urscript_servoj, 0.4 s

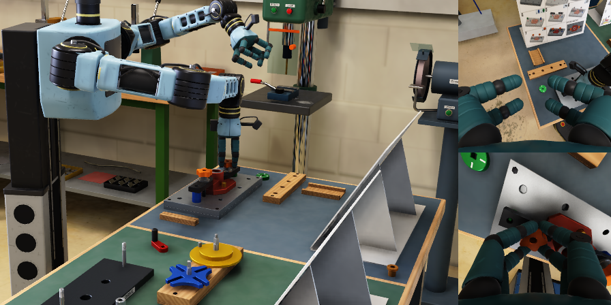R joints 82 5 -97 84 -97 82 -16, 429 56 80, 0 -1 -100, 9 -100 1, 0, tips 20 -3 125, 19 13 130, -19 10 129, -19 -12 129. L joints 68 80 -49 119 -82 61 -92, 510 237 331, 56 -49 -67, -65 -76 0, 29, tips 19 23 109, 19 -23 109, -19 -23 109, -19 22 109. Torso joints 780. Base. Camera 511 -1755 655, -4 96 -29, 100 5 3
servoj([1.4387, 0.0924, -1.6890, 1.4626, -1.6900, 1.4347, -0.2780]) # right
rq_move(255) # right
set_thumb([0.020, -0.003, 0.125]) # right
set_index([0.019, 0.013, 0.130]) # right
set_middle([-0.019, 0.010, 0.129]) # right
set_ring([-0.019, -0.012, 0.129]) # right
servoj([1.1915, 1.3945, -0.8581, 2.0808, -1.4331, 1.0583, -1.6063]) # left
rq_move(188) # left
set_thumb([0.019, 0.023, 0.109]) # left
set_index([0.019, -0.023, 0.109]) # left
set_middle([-0.019, -0.023, 0.109]) # left
set_ring([-0.019, 0.022, 0.109]) # left
set_torso([0.780])
set_base([0.000, 0.000, 0.0000])

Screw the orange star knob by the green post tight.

servoj([1.4268, 0.0892, -1.6704, 1.4645, -1.7074, 1.4471, 0.2663]) # right
set_thumb([0.018, 0.011, 0.116]) # right
set_index([0.019, -0.024, 0.102]) # right
set_middle([-0.019, -0.023, 0.103]) # right
set_ring([-0.019, 0.024, 0.103]) # right
servoj([1.1899, 1.3967, -0.8583, 2.0799, -1.4308, 1.0560, -1.6095]) # left
rq_move(189) # left
set_thumb([0.019, 0.022, 0.109]) # left
set_base([0.000, 0.000, 0.0006])
